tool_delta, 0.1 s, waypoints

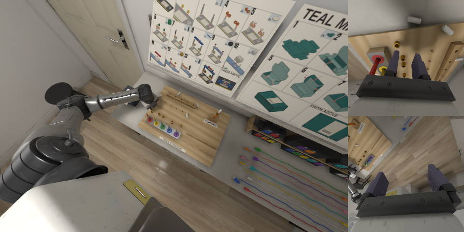R 348 218 -143, 0 100 0, 50 0 -87, 94. L -148 713 354, 4 100 6, 71 -7 70, 32. Base. Head 37 69. Camera 814, 0 93 36, 100 0 0

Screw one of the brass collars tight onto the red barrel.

R500500499500500499500 L505472539508499467500 B500500500 E496499
